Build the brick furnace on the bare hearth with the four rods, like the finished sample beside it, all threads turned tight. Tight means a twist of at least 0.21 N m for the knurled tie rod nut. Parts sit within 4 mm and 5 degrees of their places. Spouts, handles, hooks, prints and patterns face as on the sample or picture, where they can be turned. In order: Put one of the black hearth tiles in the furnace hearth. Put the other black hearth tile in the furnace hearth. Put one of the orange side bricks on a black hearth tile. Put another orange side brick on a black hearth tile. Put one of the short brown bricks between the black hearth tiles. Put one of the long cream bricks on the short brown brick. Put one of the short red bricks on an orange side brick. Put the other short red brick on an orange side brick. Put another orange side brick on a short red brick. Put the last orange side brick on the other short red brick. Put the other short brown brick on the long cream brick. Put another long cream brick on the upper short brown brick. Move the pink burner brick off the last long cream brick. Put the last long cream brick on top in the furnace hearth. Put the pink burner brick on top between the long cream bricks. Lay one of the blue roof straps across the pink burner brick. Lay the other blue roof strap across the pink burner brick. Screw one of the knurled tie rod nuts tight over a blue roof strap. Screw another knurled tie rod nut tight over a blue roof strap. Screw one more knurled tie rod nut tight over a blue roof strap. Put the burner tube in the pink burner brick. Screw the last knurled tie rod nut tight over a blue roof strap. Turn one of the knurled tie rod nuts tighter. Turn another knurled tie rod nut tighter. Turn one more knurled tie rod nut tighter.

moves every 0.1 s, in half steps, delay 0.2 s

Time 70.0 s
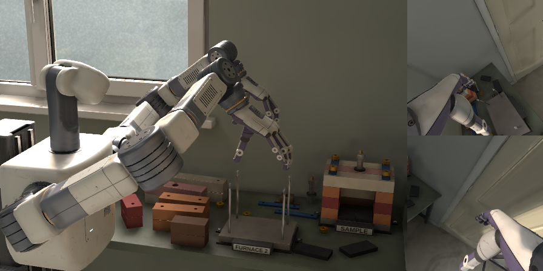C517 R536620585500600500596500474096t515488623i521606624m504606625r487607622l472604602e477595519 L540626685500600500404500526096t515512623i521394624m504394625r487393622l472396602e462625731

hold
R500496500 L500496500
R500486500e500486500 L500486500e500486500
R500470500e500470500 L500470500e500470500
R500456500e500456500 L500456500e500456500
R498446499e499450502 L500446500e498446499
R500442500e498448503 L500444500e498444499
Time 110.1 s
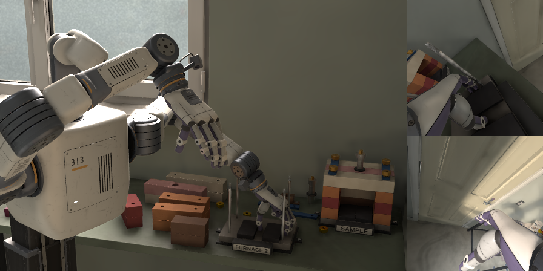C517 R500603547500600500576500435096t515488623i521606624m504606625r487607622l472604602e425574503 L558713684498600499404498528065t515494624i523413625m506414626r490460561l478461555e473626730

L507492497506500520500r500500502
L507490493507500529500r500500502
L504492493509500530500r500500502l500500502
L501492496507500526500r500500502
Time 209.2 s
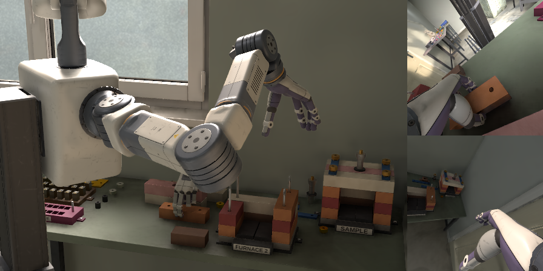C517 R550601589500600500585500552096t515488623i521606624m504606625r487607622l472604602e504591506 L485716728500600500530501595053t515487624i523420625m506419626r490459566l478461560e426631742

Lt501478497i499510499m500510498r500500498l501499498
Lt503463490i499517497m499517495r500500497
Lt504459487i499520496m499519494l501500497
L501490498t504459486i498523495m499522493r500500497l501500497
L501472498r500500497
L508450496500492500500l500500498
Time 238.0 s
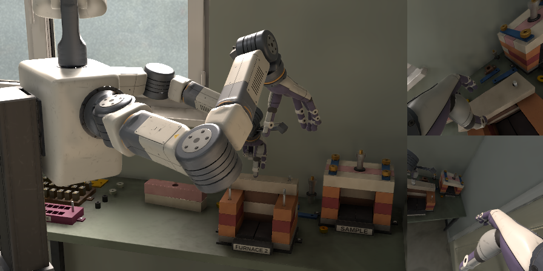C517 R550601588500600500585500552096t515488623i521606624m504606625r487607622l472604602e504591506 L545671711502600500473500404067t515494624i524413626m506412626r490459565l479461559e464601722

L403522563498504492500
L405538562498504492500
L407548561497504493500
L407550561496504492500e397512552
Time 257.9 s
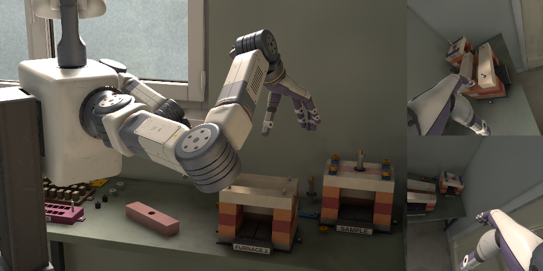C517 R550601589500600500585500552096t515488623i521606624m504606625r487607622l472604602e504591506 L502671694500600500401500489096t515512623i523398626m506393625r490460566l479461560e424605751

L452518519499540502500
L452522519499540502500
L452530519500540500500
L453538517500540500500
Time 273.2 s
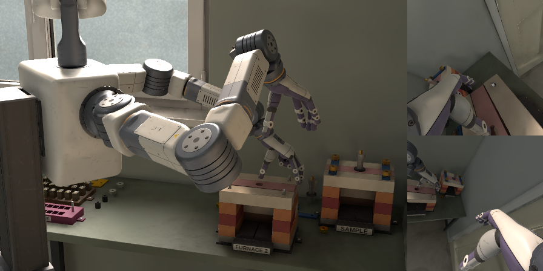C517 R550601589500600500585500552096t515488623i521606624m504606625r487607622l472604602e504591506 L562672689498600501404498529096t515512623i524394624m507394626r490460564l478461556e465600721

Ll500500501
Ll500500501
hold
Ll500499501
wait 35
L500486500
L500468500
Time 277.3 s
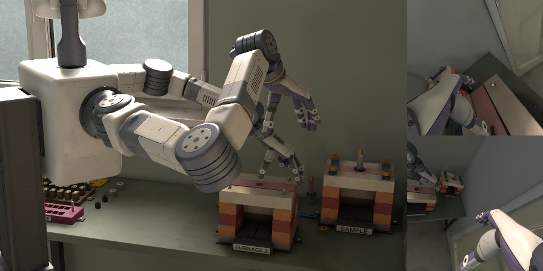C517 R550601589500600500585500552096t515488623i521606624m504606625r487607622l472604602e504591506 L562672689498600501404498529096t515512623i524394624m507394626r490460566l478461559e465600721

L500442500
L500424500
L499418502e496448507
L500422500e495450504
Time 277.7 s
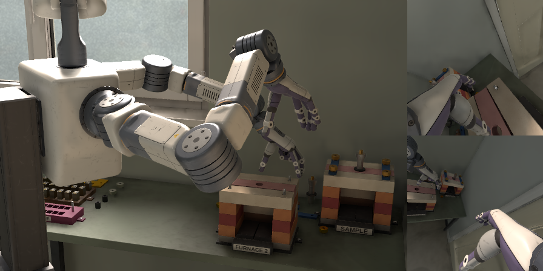C517 R550601589500600500585500552096t515488623i521606624m504606625r487607622l472604602e504591506 L562664689498600501404498529096t515512623i524394624m507394626r490460566l478461559e464597722

L500440500e496466502
L500460500
L500480500
hold
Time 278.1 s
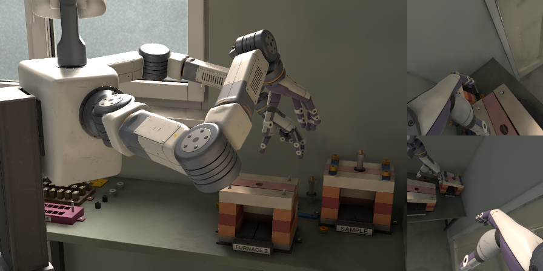C517 R550601589500600500585500552096t515488623i521606624m504606625r487607622l472604602e504591506 L561650689499600501404498529096t515512623i524394624m507394626r490460566l478461559e463588724

L500500500
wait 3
B500500498
B500500488
B500500471
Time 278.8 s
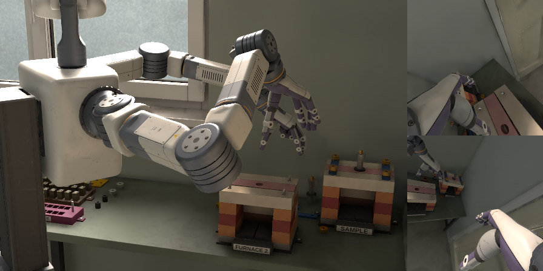C517 R550601589500600500585500552096t515488623i521606624m504606625r487607622l472604602e504591506 L561648689498600501404498529096t515512623i524394624m507394626r490460566l478461559e463587724

B500500453
B500500441
B500500438
B500500441
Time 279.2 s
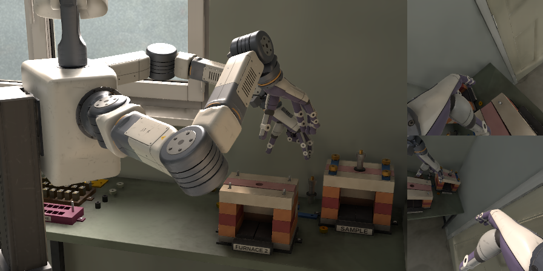C517 R547601579500600500589500545096t515488623i521606624m504606625r487607622l472604602e495591499 L567648677498600501407498536096t515512623i524394624m507394626r490460566l478461559e471587719

B500500450
B500500465
B500500483
hold
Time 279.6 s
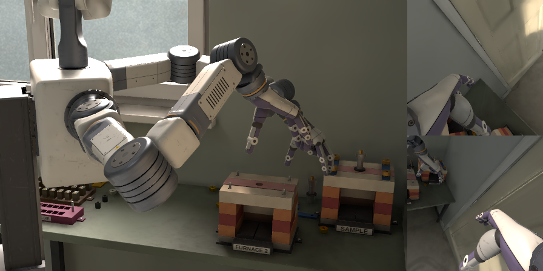C517 R539601554500600501596500529096t515488623i521606624m504606625r487607622l472604602e473591486 L575648648498600502415498552096t515512623i524394624m507394626r490460566l478461559e489587707

hold
hold
hold
hold
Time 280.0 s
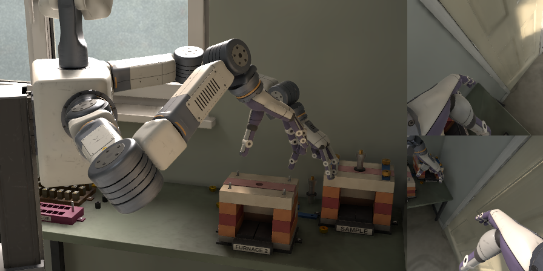C517 R537601551500600500596500526096t515488623i521606624m504606625r487607622l472604602e470591485 L576648644499600502416498555096t515512623i524394624m507394626r490460566l478461559e491587705

hold
hold
hold
hold
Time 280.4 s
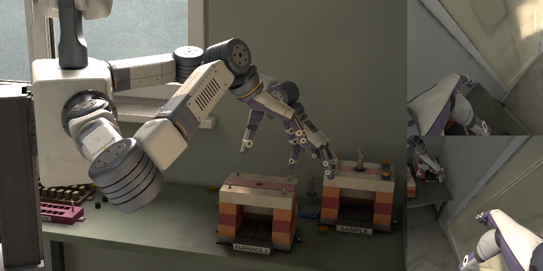C517 R537601551500600500596500526096t515488623i521606624m504606625r487607622l472604602e470591485 L576648644499600502416498554096t515512623i524394624m507394626r490460566l478461559e491587705

hold
hold
hold
hold
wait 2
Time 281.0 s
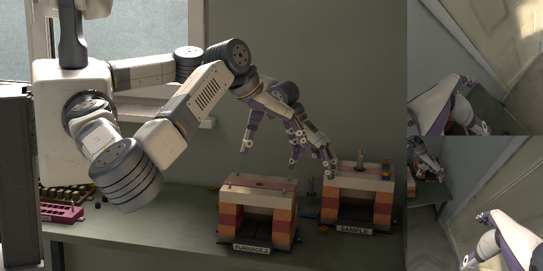C517 R537601551500600500596500526096t515488623i521606624m504606625r487607622l472604602e470591485 L576648644499600502416498555096t515512623i524394624m507394626r490460566l478461559e491587705

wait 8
Lt505497501i500498499m500499500
Lt531479502i501488495m500491498r500501505l500500501
Lt556449491i502478489m499481495r498491534l499500516
Lt554422470i503468477m498468487r493449554l493478540
Lt519411454i502477481m498464480r493405531l483435536
Lt486431460i501485486m499479487r495411501l482420508
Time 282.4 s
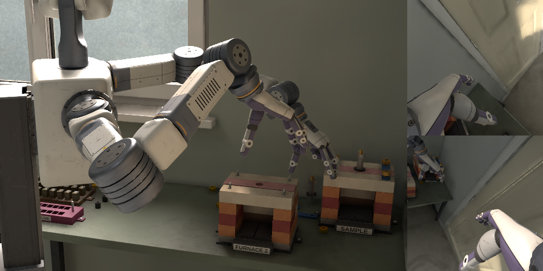C517 R537601551500600500596500526096t515488623i521606624m504606625r487607622l472604602e470591485 L576648644499600502416498555094t547493624i525382619m506384624r490461577l478462564e491587705

Lm499489491l485441486
Lt489489494i499501500m500498498l495480489
Lt496505505i493523518m499521513r500506504l498496497
Lt494520512i490556528m499569517r502545516l501516511
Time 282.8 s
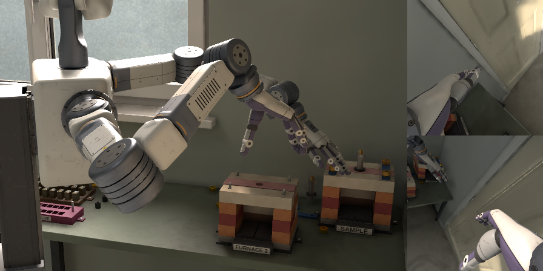C517 R537601551500600500596500526096t515488623i521606624m504606625r487607622l472604602e470591485 L576648644499600502416498555031t562401577i526359600m505352607r483364606l460385592e491587705

Lt483534511i493579521m501598484r505586496l511558510
Lt472543501i498569506m503578455r506584459l518577481
Lt471537496m503536455r505549447l516558460
Lt481523494i500514497l510522464
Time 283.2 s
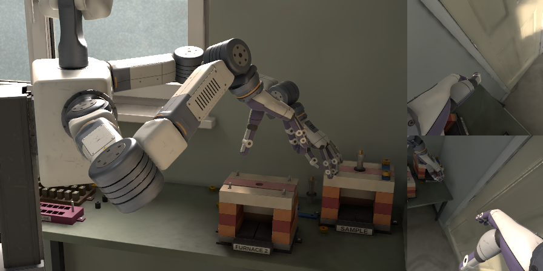C517 R537601551500600500596500526096t515488623i521606624m504606625r487607622l472604602e470591485 L576648644499600502416498555000t554411586i518396624m503399625r484391619l459391597e491587705

Lt490511496i500504499m500501494
Lm500500498r500500497l501500495
L498502511500496500500t497501498i500502499l500499496
L496506528500490500500t499501498i500502499m500500499
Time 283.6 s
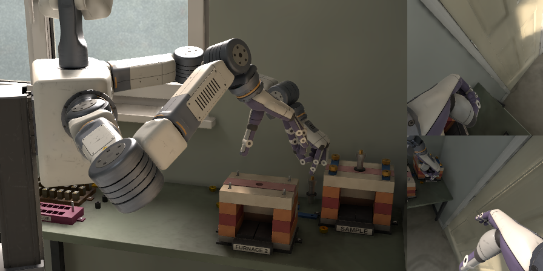C517 R537601551500600500596500526096t515488623i521606624m504606625r487607622l472604602e470591485 L576648644499600502416498555000t524454583i517449625m506456576r490460567l478462564e491587705

L490512556500480500500t499501498
L484518583500472500500i500499501
L482524601500466500500i500498501e468484560
L480528607498464499500e466486559
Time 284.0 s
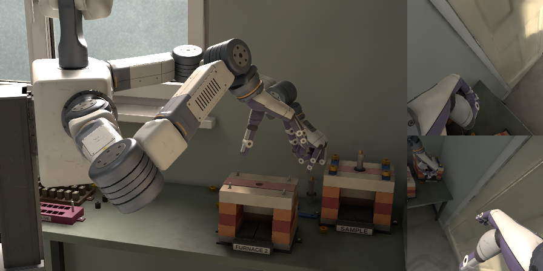C517 R537601551500600500596500526096t515488623i521606624m504606625r487607622l472604602e470591485 L575649649499600502413498549000t522456581i518454624m506456574r490460566l478461560e490586708

L482532608500462500500e464490555
L480536607500462500500e463496552
L481538605500464500500e468502546
L481540605500464500500
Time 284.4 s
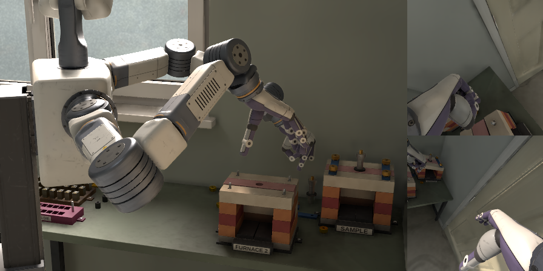C517 R537601551500600500596500526096t515488623i521606624m504606625r487607622l472604602e470591485 L572654667499600501404499529000t521456580i517452625m506456574r490460566l478461560e483584721

L481544602500464500500
L481544602500464500500
L481546602500464500500e472516532
L481546605501464498500e474518528
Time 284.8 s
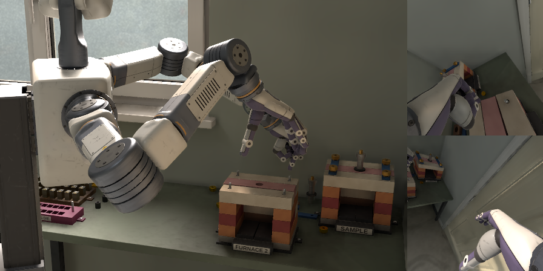C517 R537601551500600500596500526096t515488623i521606624m504606625r487607622l472604602e470591484 L568662688499600500400499504000t521456580i517452625m506456574r490460566l478461560e476586729

L484546602501464498500e477518523
L482548601502464501500
L483550599502466501500
L480558599500466500500
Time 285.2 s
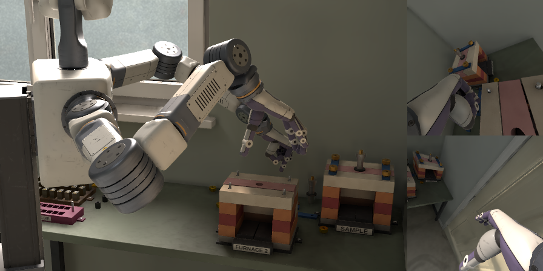C517 R537601551500600500596500526096t515488623i521606624m504606625r487607622l472604602e470591485 L564672711500600500403500476000t521456580i517452625m506456574r490460566l478461560e470589736

L484562594501466498500e493536507
L484568590501468498500e500536500
L486572584500470500500
L486578579500472500500
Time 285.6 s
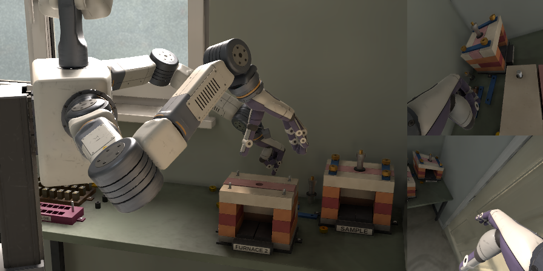C517 R537601551500600500596500526096t515488623i521606624m504606625r487607622l472604602e470591484 L560683731499600500411499454000t521456580i517452625m506456574r490460566l478461560e467596739

L487580575501474498500
L486578572503474499500
L490566556501480498500
L494554534500488500500
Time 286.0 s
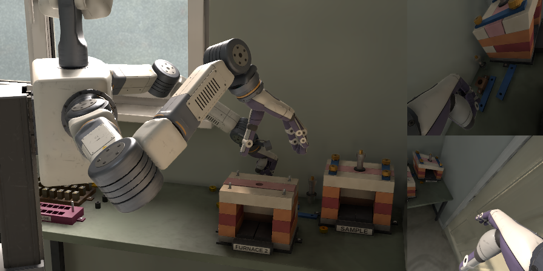C517 R537601551500600500596500526096t515488623i521606624m504606625r487607622l472604602e470591484 L557699747500600500422499437000t521456580i517452625m506456574r490460566l478461560e468606737

L498534513
hold
hold
hold
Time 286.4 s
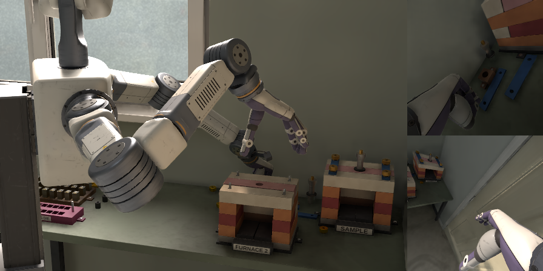C517 R537601551500600500596500526096t515488623i521606624m504606625r487607622l472604602e470591485 L556709755500600499429499430000t521456580i517452625m506456574r490460566l478461560e469615733

hold
L502518501
L505534503501498498500
L503542502
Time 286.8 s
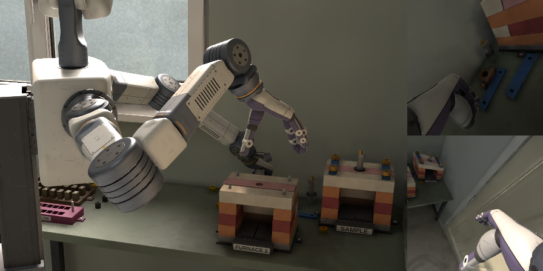C517 R537601551500600500596500526096t515488623i521606624m504606625r487607622l472604602e470591485 L556710755500600500429500430000t521456580i517452625m506456574r490460566l478461560e469615733

L502536504
L501528503
L501520503e510514485
L497512501
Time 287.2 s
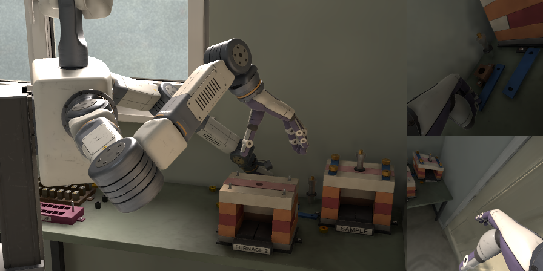C517 R537601551500600500596500526096t515488623i521606624m504606625r487607622l472604602e470591485 L557717756500600500429500429000t521456580i517452625m506456574r490460566l478461560e471621729

L492510502
L482510505
L473510509
L467506510i499500500
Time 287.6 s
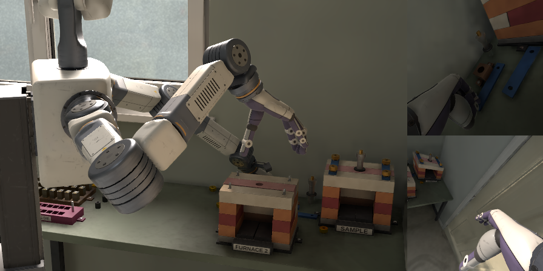C517 R537601550500600500596500526096t515488623i521606624m504606625r487607622l472604602e470591485 L556719756501600500429501429000t521456580i518452625m506456574r490460566l478461560e472623727

L465502510
L462502511
L465502510
L465504510
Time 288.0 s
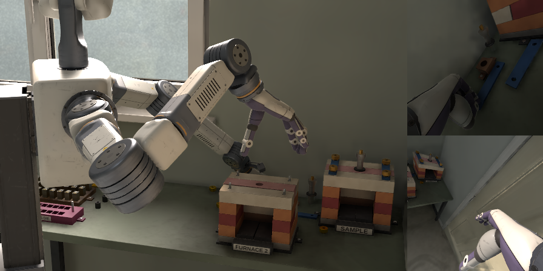C517 R537601551500600500596500526096t515488623i521606624m504606625r487607622l472604602e470591485 L550720758501600500429501429000t521456580i517452625m506456574r490460566l478461560e468620732

L465504510
L465502510
L465502510e480486520
L465504510
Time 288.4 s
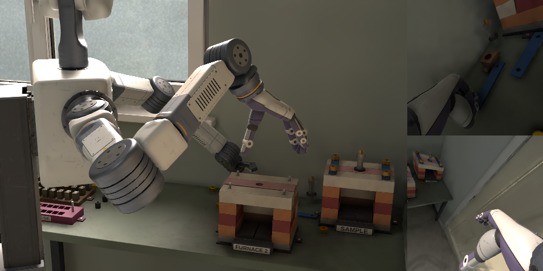C517 R537601551500600500596500526096t515488623i521606624m504606625r487607622l472604602e470591485 L544720759501600500429501429000t521456580i517452625m506456574r490460566l478461560e463618737

L465504510
L466502509
L465502510
L465502510
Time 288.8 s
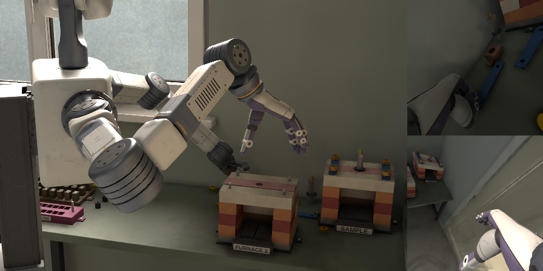C517 R537601551500600500596500526096t515488623i521606624m504606625r487607622l472604602e470591485 L537720761501600500429501429000t521456580i517452625m506456574r490460566l478461560e459616741

L466504511
L467504510
L467502510
L471500507
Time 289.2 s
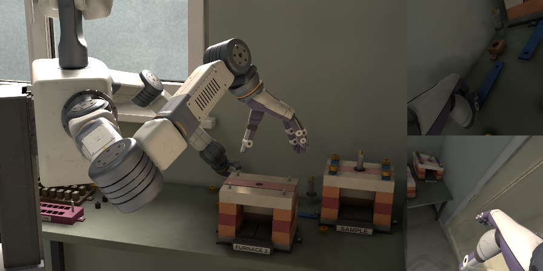C517 R537601551500600500596500526096t515488623i521606624m504606625r487607622l472604602e470591485 L532720763501600500429501429000t521456580i517452625m506456574r490460566l478461560e453615745

L477496506
L488482504
L496464502e490472512
L502454501
